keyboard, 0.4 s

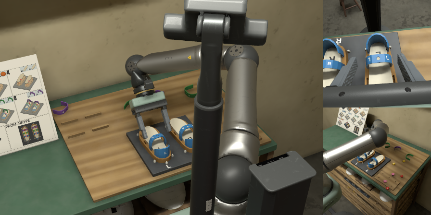R -22 1044 1244, 29 71 -64, -91 0 -41, 73. Base. Camera 1141, 0 61 80, 100 1 0

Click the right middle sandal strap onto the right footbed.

> d20 r12 w59 i17 e17 j4
